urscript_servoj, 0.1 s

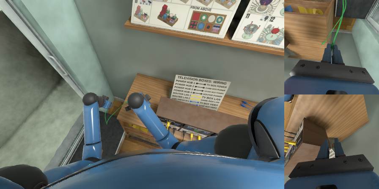R joints -35 2 122 -32 -112 84, 437 -102 218, 38 -34 -86, 87 46 20, 21. L joints -2 1 111 13 -94 -30, 496 151 144, 30 -23 -93, 57 82 -2, 10. Torso joints 742. Base. Camera 96 -12 873, 52 -9 -85, -17 -99 0
servoj([-0.6088, 0.0296, 2.1278, -0.5666, -1.9588, 1.4727]) # right
rq_move(198) # right
servoj([-0.0358, 0.0174, 1.9438, 0.2227, -1.6437, -0.5161]) # left
rq_move(229) # left
set_torso([0.742])
set_base([0.000, 0.000, 0.0000])

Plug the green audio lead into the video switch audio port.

servoj([-0.6104, 0.1084, 1.9840, -0.5365, -1.9128, 1.4950]) # right
servoj([-0.0001, 0.0660, 1.8671, 0.2718, -1.6314, -0.4522]) # left
rq_move(255) # left
set_base([0.000, 0.000, 0.0004])
